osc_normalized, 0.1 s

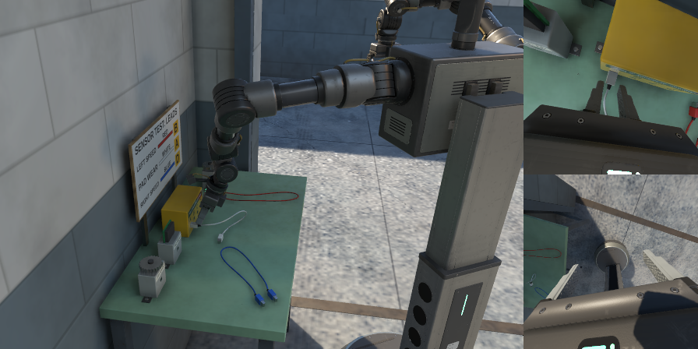R 549 -110 436, 0 0 -100, 0 -100 0, 110. L 325 685 66, 19 35 -92, 90 -43 3, 26. Camera -951 980 869, 83 -33 -44, -36 -93 3

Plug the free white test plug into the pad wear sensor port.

[0.000, 0.000, 0.000, 0.000, 0.000, 0.000, -1.00, -0.023, -0.050, 0.047, -0.019, -0.051, 0.163, 0.62]
